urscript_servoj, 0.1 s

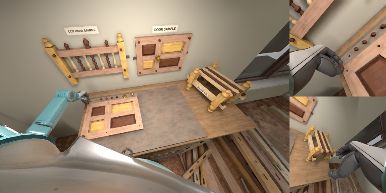R joints 120 87 -113 117 61 -56 45, 469 -425 417, 21 -2 -98, 97 -10 21, 58, tips 15 11 125, 21 84 126, 5 84 126. L joints -6 40 19 80 33 -51 13, 375 601 97, 0 0 -100, -86 -52 0, 8, tips 15 -35 124, 24 -59 125, 6 -58 124. Torso joints 510. Base. Head 19 50. Camera 91 25 703, 61 21 -77, 33 -95 0
servoj([2.0926, 1.5122, -1.9715, 2.0411, 1.0731, -0.9773, 0.7869]) # right
rq_move(100) # right
set_thumb([0.015, 0.011, 0.125]) # right
set_index([0.021, 0.084, 0.126]) # right
set_middle([0.005, 0.084, 0.126]) # right
servoj([-0.1021, 0.7068, 0.3299, 1.3929, 0.5702, -0.8986, 0.2293]) # left
rq_move(233) # left
set_thumb([0.015, -0.035, 0.124]) # left
set_index([0.024, -0.059, 0.125]) # left
set_middle([0.006, -0.058, 0.124]) # left
set_torso([0.510])
set_base([0.000, 0.000, 0.0000])
set_head([0.3330, 0.8738])

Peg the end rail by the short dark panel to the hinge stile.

servoj([2.0928, 1.5124, -1.9713, 2.0418, 1.0725, -0.9783, 0.7873]) # right
set_thumb([0.016, 0.011, 0.125]) # right
servoj([-0.1107, 0.6952, 0.3267, 1.3534, 0.5900, -0.8483, 0.1979]) # left
rq_move(255) # left
set_thumb([0.016, -0.041, 0.122]) # left
set_index([0.023, -0.055, 0.124]) # left
set_middle([0.006, -0.056, 0.123]) # left
set_head([0.3317, 0.8739])
